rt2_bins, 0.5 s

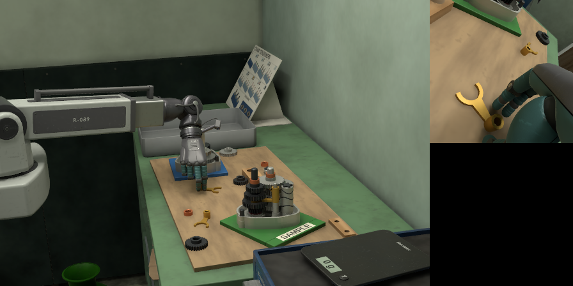R 575 80 32, 0 3 -100, -8 -100 -3, 33, tips 15 23 122, 24 71 123, 6 71 123, -9 31 78, -18 32 70. Base. Camera 305 -1556 695, 18 93 -31, 98 -20 -4

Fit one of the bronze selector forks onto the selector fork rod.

0 128 128 128 128 128 128 200 128 134 128 128 121 128 128 122 128 128 128 128 128 128 128 128 128 128
